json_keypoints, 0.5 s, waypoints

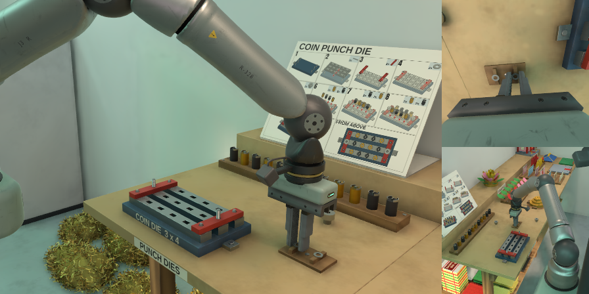R 457 -470 24, 0 0 -100, 0 100 0, 15. Base. Camera -116 -861 405, 67 69 -29, 72 -69 1
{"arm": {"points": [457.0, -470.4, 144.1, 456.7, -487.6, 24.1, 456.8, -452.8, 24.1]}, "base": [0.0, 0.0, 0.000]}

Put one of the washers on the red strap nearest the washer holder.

{"arm": {"points": [448.3, -454.6, 173.0, 448.1, -464.6, 53.0, 448.1, -444.3, 53.0]}, "base": [0.0, 0.1, 0.000]}
